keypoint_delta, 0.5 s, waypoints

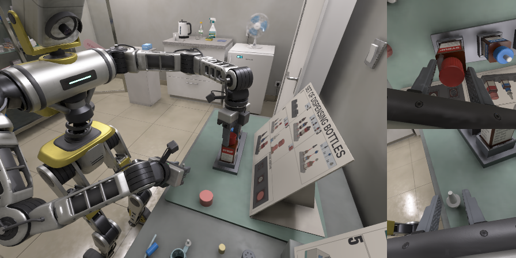R -40 473 463, 42 57 71, 86 0 -51, 36. L 128 395 522, 0 100 0, 69 0 72, 49. Camera 525, 0 56 83, 100 0 0

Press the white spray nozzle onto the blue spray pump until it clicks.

R505509507531501482469501519 L502451555483505479530488451
